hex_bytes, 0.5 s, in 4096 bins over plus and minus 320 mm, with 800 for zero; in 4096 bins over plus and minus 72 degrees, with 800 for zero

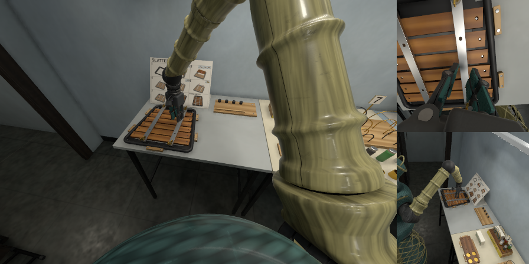R -118 507 631, 0 100 -1, 83 0 -56, 28. Base. Head -18 45. Camera 593, 0 71 71, 100 0 0

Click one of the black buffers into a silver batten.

B4B9578008017FE6EFBE2800800800800800
